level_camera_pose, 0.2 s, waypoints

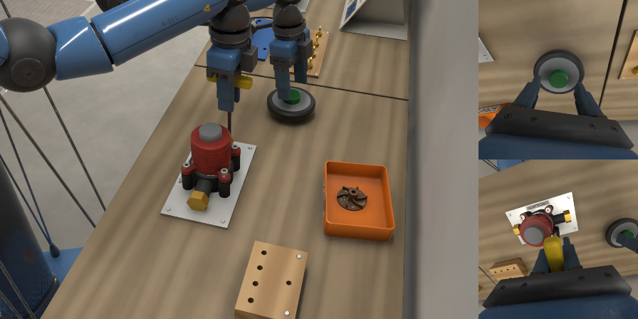R -11 543 719, -1 100 0, 33 0 94, 22. L 129 639 900, 13 99 -9, 55 0 83, 66. Base. Camera 711, 1 70 72, 100 -2 0
R497636430499600500533500594022 L532660475513599491555500583066 B500500500

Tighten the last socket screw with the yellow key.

R502636423500600500487500599000
